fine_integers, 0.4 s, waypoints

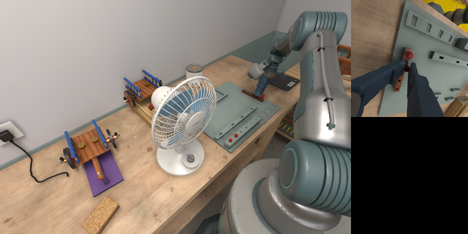R 322 -576 50, 5 33 -94, 13 93 33, 12. Base. Camera 131 303 658, 49 -52 -70, -75 -66 -4
32152,-57594,4992,2185,30660,5222,1235,0,0,0

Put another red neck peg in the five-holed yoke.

32140,-57541,4822,2195,30665,5246,1738,0,6,0
